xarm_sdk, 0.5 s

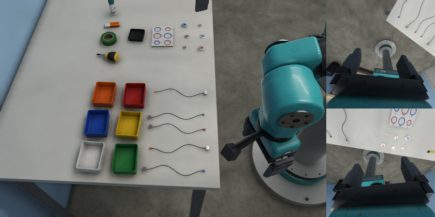R 596 -293 253, 0 0 -100, 0 -100 0, 94. L 652 251 263, 0 0 -100, 0 -100 0, 90. Camera 913 452 849, -13 -53 -84, -95 30 -4
right.set_servo_cartesian([596.4, -293.1, 252.6, 180.0, 0.0, 0.0])
right.set_gripper_position(850)
left.set_servo_cartesian([652.3, 251.1, 262.8, 179.9, -0.1, -0.1])
left.set_gripper_position(811)

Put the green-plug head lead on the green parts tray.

right.set_servo_cartesian([596.5, -293.0, 252.6, 180.0, 0.0, 0.0])
left.set_servo_cartesian([681.6, 199.1, 230.3, 179.8, -2.0, -2.4])
left.set_gripper_position(241)
